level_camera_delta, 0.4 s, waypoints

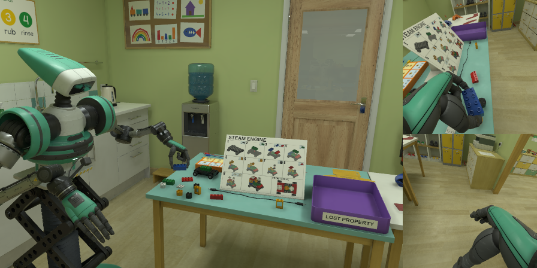R -312 503 865, 30 91 29, 70 0 -72, 96, tips 15 -12 123, 21 106 124, 4 106 125, -13 107 122, -28 104 102. L -104 502 1428, 3 90 -43, -100 0 -7, 37, tips 15 -12 124, 14 -84 125, 6 -45 63, -10 -43 56, -22 -42 51. Base. Camera 655, 0 23 97, 100 -1 0

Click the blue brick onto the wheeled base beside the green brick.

R501500501500500500500 L501501501500500500485t503457487i506543487m500501501r500501500l500500500 B544433551
